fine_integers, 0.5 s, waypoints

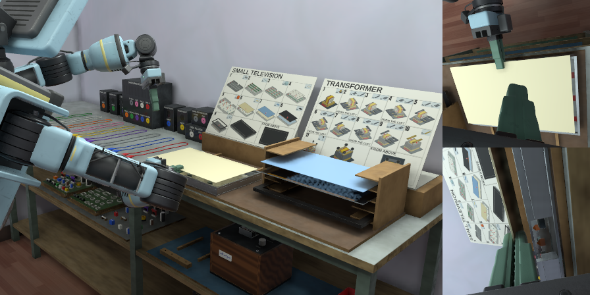R 639 -104 855, 100 -1 0, 0 0 -100, 1. L 633 9 1047, -8 -32 -94, 40 86 -33, 0. Base. Camera -333 -1208 1353, 70 66 -28, 69 -72 3
63896,-10443,85451,-12057,12111,-12148,119,63336,916,104661,-6509,-30177,5283,0,0,0,0

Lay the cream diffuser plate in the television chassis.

65751,-10192,85144,-12027,12069,-12141,0,63313,918,104678,-6510,-30177,5292,25,74,14,-1
